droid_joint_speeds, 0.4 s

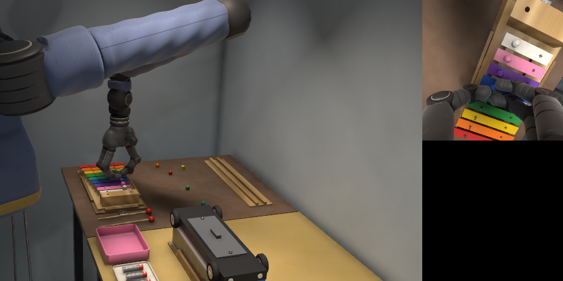R joints 104 14 -117 118 -63 1 20, 583 43 40, -1 0 -100, -99 15 0, 2, tips 0 -14 158, 15 14 160, -15 6 159. Torso joints 650. Base. Camera -525 -1239 719, 74 60 -31, 65 -76 6

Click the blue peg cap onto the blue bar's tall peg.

[0.00, 0.00, 0.00, 0.00, 0.00, 0.00, 0.00, 1.00, 0.000, -0.003, 0.003, 0.000, 0.000, 0.000, 0.000, 0.000, 0.000, 0.000, 0.000, 0.000, 0.000]
